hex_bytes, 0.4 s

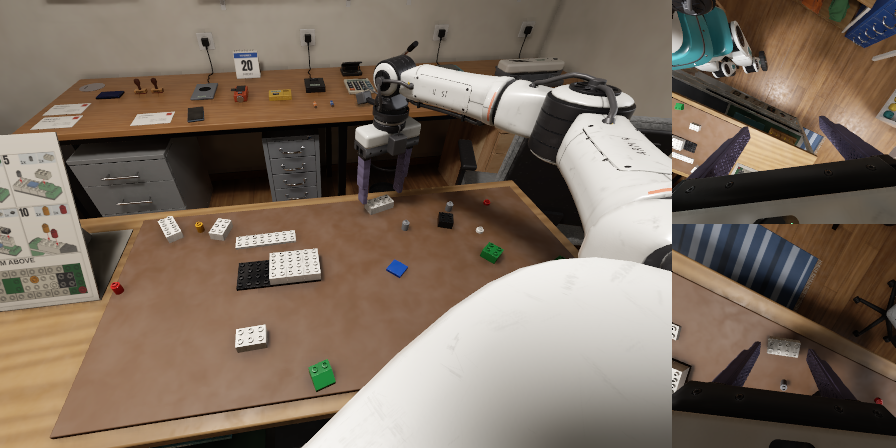R 105 455 597, 0 100 0, 90 0 44, 86. L -454 96 -147, 0 100 0, -73 0 -68, 128. Base. Head -43 43. Camera 1371, 0 68 73, 100 0 0

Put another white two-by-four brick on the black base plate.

8017F19277EC7F282054E800800800800800800000800800800800800
